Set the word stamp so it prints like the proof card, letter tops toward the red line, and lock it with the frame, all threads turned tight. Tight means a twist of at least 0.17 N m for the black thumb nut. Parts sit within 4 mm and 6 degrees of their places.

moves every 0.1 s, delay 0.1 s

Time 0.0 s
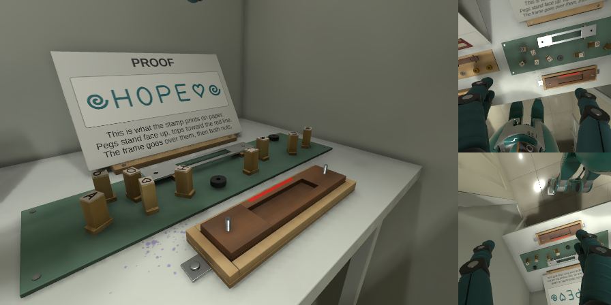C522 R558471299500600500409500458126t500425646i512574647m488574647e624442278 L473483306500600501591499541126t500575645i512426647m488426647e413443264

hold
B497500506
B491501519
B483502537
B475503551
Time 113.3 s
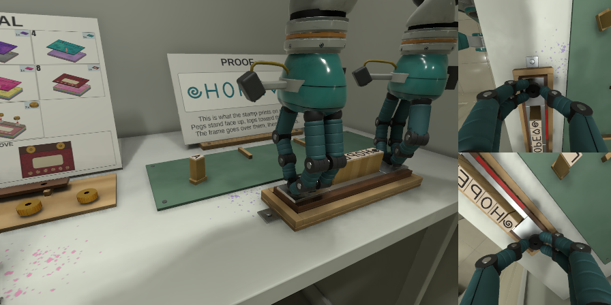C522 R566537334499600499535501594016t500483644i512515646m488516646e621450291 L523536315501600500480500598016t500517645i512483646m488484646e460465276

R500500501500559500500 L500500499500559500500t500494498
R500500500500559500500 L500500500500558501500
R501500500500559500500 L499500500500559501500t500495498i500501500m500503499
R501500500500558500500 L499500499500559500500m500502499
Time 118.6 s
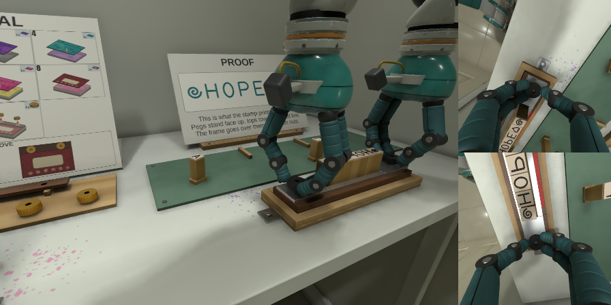C522 R566537334499600500481500598016t500484644i512516645m488517646e622452291 L523536315500600500432500574016t500517644i512484645m488483646e460464276

R500500500500559500500t500505499m500496499 L501500500500559500500t500496499m500503499
R500500500500559500500t500506498i500496499m500495499 L500500500500559500500t500495499m500503499
R500500500500559500500m500496499 L500500500500559500500t500494498i500504499m500504499
R500500501500559500500t500507498i500495499m500495499 L500500500500559500500
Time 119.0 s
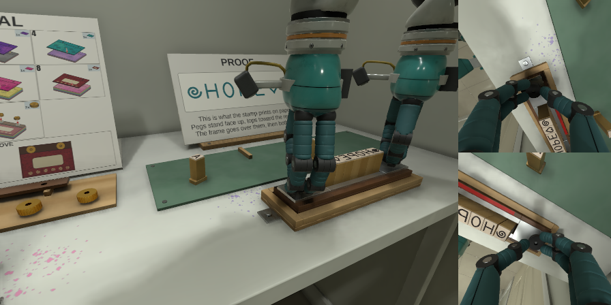C522 R566537334499600500563501577015t500484645i512516646m488516646e622452291 L523536315500600500513500599015t500517645i512485646m488484646e460466276

R500499501500559500500 L500500499500558500500t500493498i500505499m500505499
R501500500500559500500 L499500499500558500500
R501500500500558500500 L499500500500559500500
R501500500500558500500t500506498i500497499m500497499 L499500500500559500500t500494498i500503499m500503499
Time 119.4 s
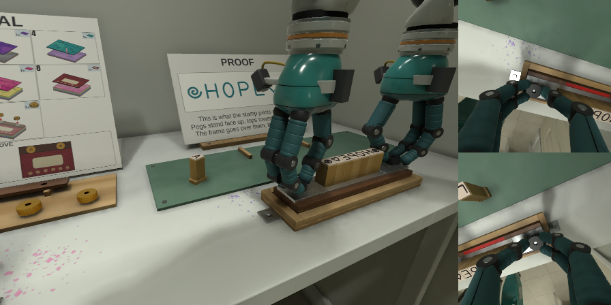C522 R566537334499600500600501500015t500483645i512515646m488516646e622452291 L523536315500600500585500553015t500518645i512486646m488485646e460467276

R501500500500559500500i500498499m500498499 L500500499500558500500t500495498i500502499m500502499
R501500500500559500500t500505498i500499499m500499499 L499500499500559500500i500501499m500501499
R500500499500558500500 L499500500500559500500t500496499i500501500m500501500
R500500499500558500500t500504499m500499500 L499500500500558500500
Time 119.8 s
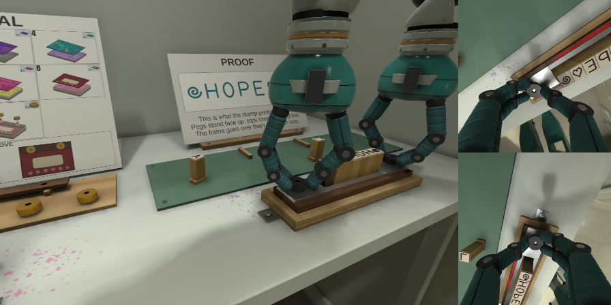C522 R566537335499600501564501423016t500483645i512516646m488516646e622452291 L523536314501600500595500468016t500518645i512485646m488485646e460468276

R501500499499559500500t500505498m500498499 L499500499501559500500t500495498i500502499m500502499
R500500499499559500500t500506498i500497499m500497499 L499500500501559500500m500502499
R500500499500555500500 L499501500500555500500i500503499
R500500499500534500500t500507498 L499500500500534500500t500495499
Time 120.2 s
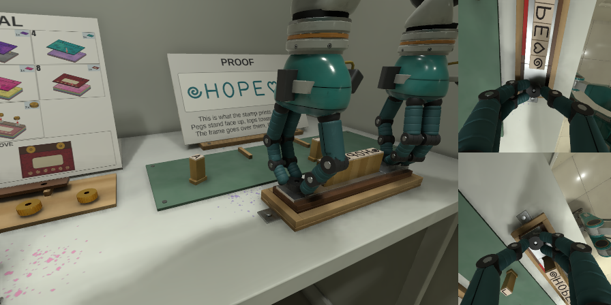C522 R567537335500600500482500402016t500483645i512516646m488516646e622453291 L523536314500600501536500407016t500517645i512485646m488484646e459468276

R500500499500512500500m500496499 Lt500494498i500504499m500504499
Lt500493498i500505499
Rt500506498m500497499 Lt500494498i500504499
Rt500504498 Lt500496498i500503499m500502499
R499500499499498500500t500502500i500499500m500499500 L500500500500498501500t500499500i500501500m500501500
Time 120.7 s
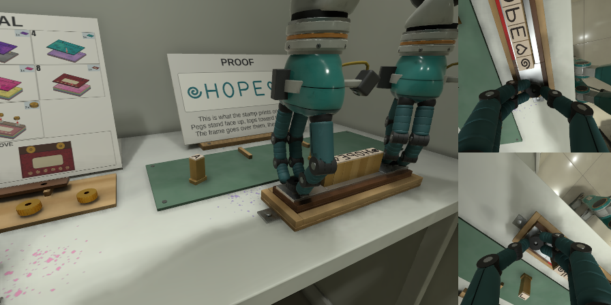C522 R567537335500600501463501407015t500484645i512516646m488516646e622453291 L523536314501600501517501402015t500517645i512485646m488485646e459468276

R499500499499495500500t500499500i500501500m500501500 L500500500500495501500t500501500i500499500m500499500
R500499499500487501500t500498500i500503500m500503500 L500500500500490500500t500502500i500497500m500498500
R500498499500477500500t500497500i500504500m500504500 L500499500500481500500t500503500i500496500m500496500
R500497500500462500500t500497500m500504500 L499497500500465500500t500503500i500496500m500496500
